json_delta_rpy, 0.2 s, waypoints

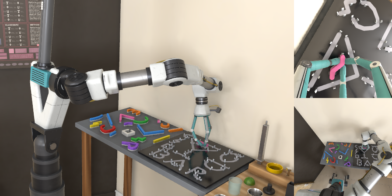R 631 -436 32, -8 -23 -97, -100 1 8, 8, tips 0 -13 199, 9 4 199, -7 4 198. Base. Camera -766 -1399 833, 67 66 -32, 71 -70 5

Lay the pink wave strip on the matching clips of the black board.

{"arm": {"position": {"x": -1.1, "y": -0.3, "z": -1.6}, "rotation": {"roll": 0.5, "pitch": 0.2, "yaw": 0.0}, "grip": 0.04, "thumb": {"thumb_x": 0.0, "thumb_y": -1.0, "thumb_z": 0.0}, "middle": {"middle_x": -0.5, "middle_y": -0.5, "middle_z": 0.0}}, "base": {"forward": -0.1, "left": -0.4, "turn_left": 0.0}}
